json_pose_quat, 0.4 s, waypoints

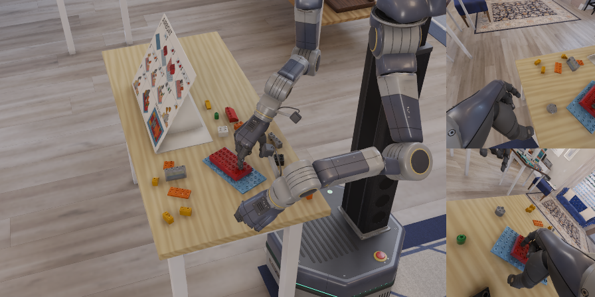R 378 20 41, 1 1 -100, 95 31 1, 46, tips 15 5 124, 15 88 125, 6 44 74, -10 41 65, -22 39 59. L 477 271 112, -27 -50 -82, -95 0 31, 47, tips 15 -4 124, 15 -89 125, 6 -43 74, -10 -40 66, -21 -39 60. Base. Camera 861 1092 1111, -26 -71 -66, -93 36 -2
{"right": {"position": [0.378, 0.020, 0.041], "rotation": [0.003, 0.587, 0.810, 0.006], "gripper": 0.046, "thumb": [0.015, 0.005, 0.124], "index": [0.015, 0.088, 0.125], "middle": [0.006, 0.044, 0.074], "ring": [-0.010, 0.041, 0.065], "little": [-0.022, 0.039, 0.059]}, "left": {"position": [0.477, 0.271, 0.112], "rotation": [0.288, 0.703, -0.646, 0.074], "gripper": 0.047, "thumb": [0.015, -0.004, 0.124], "index": [0.015, -0.089, 0.125], "middle": [0.006, -0.043, 0.074], "ring": [-0.010, -0.040, 0.066], "little": [-0.021, -0.039, 0.060]}, "base": [0.000, 0.000, 0.000]}

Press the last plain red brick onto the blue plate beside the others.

{"right": {"position": [0.375, 0.017, 0.020], "rotation": [0.001, 0.587, 0.810, 0.000], "gripper": 0.047, "thumb": [0.015, 0.004, 0.124], "index": [0.015, 0.090, 0.126], "ring": [-0.010, 0.040, 0.066], "little": [-0.021, 0.039, 0.060]}, "left": {"position": [0.477, 0.271, 0.113], "thumb": [0.014, -0.004, 0.124], "little": [-0.021, -0.040, 0.059]}}
